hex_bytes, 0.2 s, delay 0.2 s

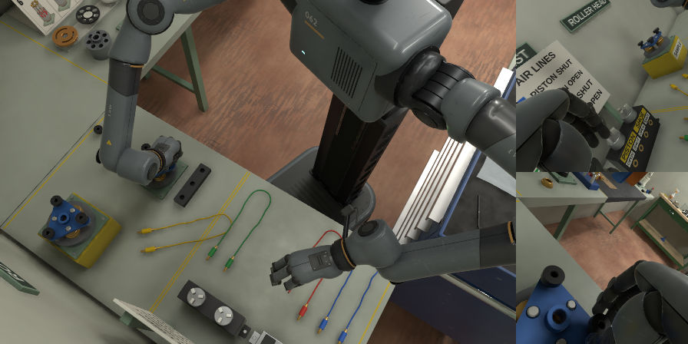R -265 1076 503, 0 100 0, 32 0 95, 19, tips 17 29 123, 25 65 124, 6 65 124, -13 40 61. L 57 953 167, -34 93 -16, 90 37 22, 36, tips 17 -21 124, 26 -73 125, 6 -73 125, -13 -40 67. Camera 2023, -1 92 40, 100 1 0

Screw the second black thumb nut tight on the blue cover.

7FA8038028147F3CFFF418008008008008008008008008008008077F3800800800800800800A23800800800800800800800800800800800800
